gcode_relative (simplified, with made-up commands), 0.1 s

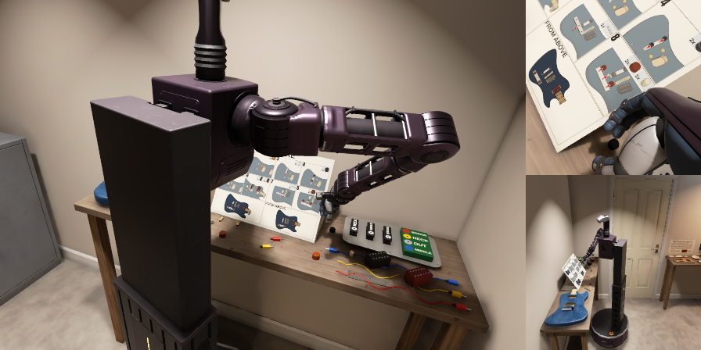R 401 -184 118, 0 0 -100, 77 64 0, 29, tips 12 19 104, 20 60 105, 5 60 105, -8 33 55, -18 33 50. Base. Camera -403 -469 657, 74 51 -44, 59 -80 7

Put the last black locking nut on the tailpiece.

G91 G1 X0.0 Y0.0 Z0.0 A0.0 B0.0 C0.0 S28.9
M100 (base) 6.4 -3.6 -0.9
